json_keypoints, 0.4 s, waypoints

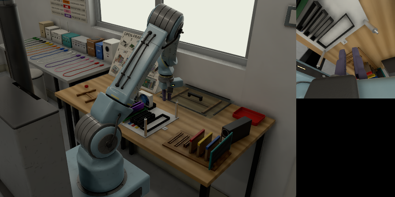R 537 137 136, 0 0 -100, 90 -44 0, 14. Base. Camera -359 -614 742, 64 61 -46, 69 -72 0
{"arm": {"points": [536.6, 137.0, 255.8, 521.3, 144.6, 135.9, 551.8, 129.7, 135.8]}, "base": [0.0, 0.0, 0.000]}

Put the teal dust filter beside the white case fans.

{"arm": {"points": [517.2, 23.7, 254.4, 506.0, 36.6, 134.4, 527.8, 10.7, 134.4]}, "base": [-0.1, 0.0, 0.000]}
